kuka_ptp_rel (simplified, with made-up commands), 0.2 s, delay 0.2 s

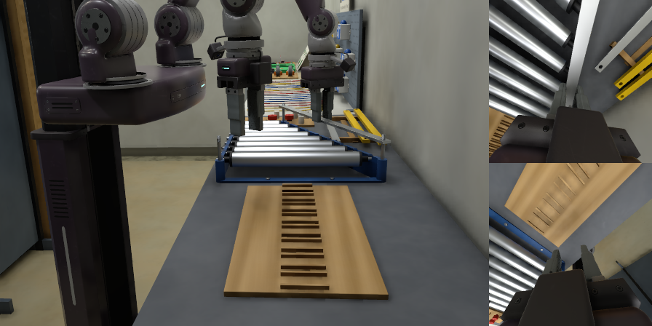R joints 5 -2 35 122 0 24 24, 316 -212 147, 0 0 -100, -49 -87 0, 40. L joints -8 24 29 97 -1 29 132, 435 140 98, 0 0 -100, 83 55 1, 19. Torso joints 706. Base. Camera 489 -1042 325, -20 94 -28, 98 20 -3

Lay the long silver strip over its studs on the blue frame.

L: PTP_REL {A1 0.31, A2 -0.03, A3 0.03, A4 0.04, A5 0.02, A6 -0.04, A7 -0.33}
L: GRIP(0.0)
